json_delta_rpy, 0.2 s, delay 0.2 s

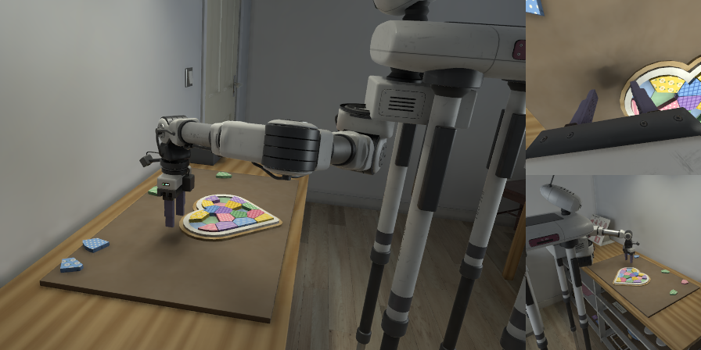R 680 108 894, 0 0 -100, 1 -100 0, 59. Base. Camera 344 952 1332, 13 -93 -33, -98 -16 7

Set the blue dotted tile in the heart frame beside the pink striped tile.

{"arm": {"position": {"x": 43.0, "y": 27.5, "z": -2.5}, "rotation": {"roll": 0.0, "pitch": 0.1, "yaw": -4.2}}}
